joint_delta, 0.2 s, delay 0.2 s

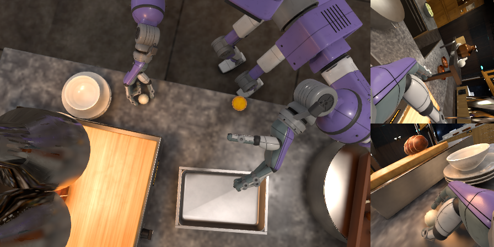R joints 80 40 -65 106 -150 34 -80, 581 8 15, 11 82 -56, 99 -14 0, 30, tips 15 16 124, 15 78 125, 6 43 74, -10 40 66. L joints 51 91 27 134 58 -78 164, 483 349 435, 93 -36 1, -33 -86 39, 96, tips 15 12 123, 21 -106 124, 4 -106 125, -13 -107 122. Torso joints 333. Camera 580 304 1157, -7 -12 -99, -84 54 -1

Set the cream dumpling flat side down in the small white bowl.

R528498483512507560484499t500500500i500500500m500500500r500500500
